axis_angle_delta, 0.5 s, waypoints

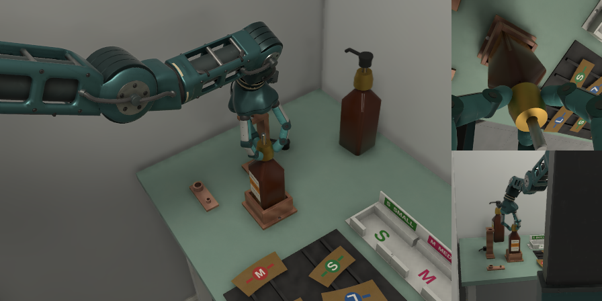R 600 155 192, 3 -27 -96, 15 -95 27, 31, tips 0 -25 152, 21 12 152, -20 12 152. Base. Camera 333 -522 872, 19 71 -68, 93 -36 -11

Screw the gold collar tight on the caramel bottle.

position: 0.2 -0.1 -0.2; rotation: 0.00 -0.01 -1.00 64.6; gripper: 1.6; thumb: 0.0 1.9 -0.8; index: -2.2 -1.5 -1.3; middle: 2.2 -1.3 -1.2
base: 0.0 0.0 0.0
